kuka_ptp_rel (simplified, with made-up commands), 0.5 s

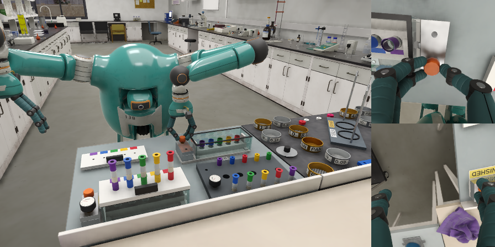R joints 117 76 -66 82 101 -107 -55, 553 -316 237, 1 0 -100, 0 100 0, 126, tips 0 -75 146, 12 74 147, -12 74 147. L joints 125 73 -92 134 -80 77 6, 367 160 83, -1 3 -100, 18 -98 -3, 18, tips 0 18 146, 12 -18 147, -12 -17 147. Torso joints 389. Camera 1217 45 527, -90 14 -41, 15 99 1

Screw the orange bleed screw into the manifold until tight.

L: PTP_REL {A1 -2.45, A2 0.93, A3 2.85, A4 1.42, A5 -1.63, A6 0.79, A7 -44.34}
L: GRIP(0.0)
L: SET_thumb({thumb_x 0.0, thumb_y -17.3, thumb_z -8.5})
L: SET_index({index_x 0.0, index_y 13.2, index_z -5.0})
L: SET_middle({middle_x 0.0, middle_y 14.8, middle_z -5.2})
